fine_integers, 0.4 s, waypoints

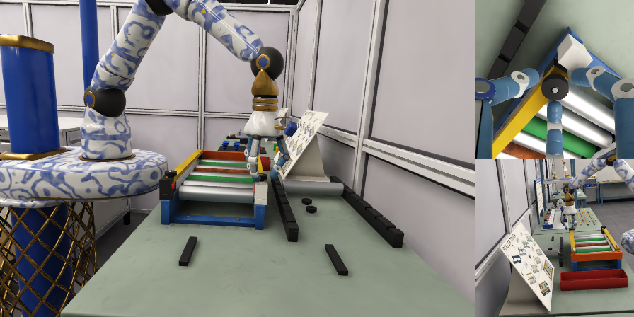R 521 -169 123, 1 1 -100, -99 -11 -1, 39, tips 0 -27 147, 24 14 146, -24 14 147. Base. Camera 486 -837 286, -3 98 -19, 100 4 4
52115,-16876,12302,-23347,20879,-21,3940,0,-2743,14656,2435,1402,14641,-2400,1356,14678,0,0,0

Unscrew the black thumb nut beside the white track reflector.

52065,-16913,12260,-23303,20969,-31,3155,0,-2243,14656,2029,1181,14626,-1900,1156,14678,13,-33,-3
